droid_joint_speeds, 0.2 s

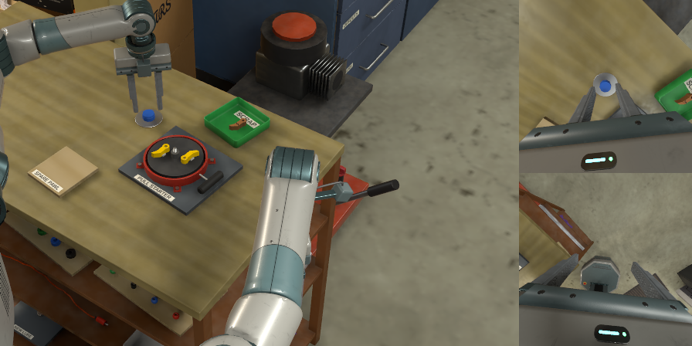R joints 107 13 -88 86 -74 97 -106, 602 11 262, 0 0 -100, 0 -100 0, 128. L joints -42 78 47 91 81 -94 86, 374 745 47, 0 0 -100, 100 6 0, 48. Torso joints 686. Base. Camera 436 -829 1382, 10 70 -71, 99 -13 1

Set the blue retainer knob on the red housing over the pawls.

[0.00, 0.00, 0.00, 0.00, 0.00, 0.00, 0.00, 0.00, -0.01, 0.00, -0.14, -0.04, 0.00, 0.15, -0.01, 0.63, 0.000, 0.000, 0.000, 0.00]
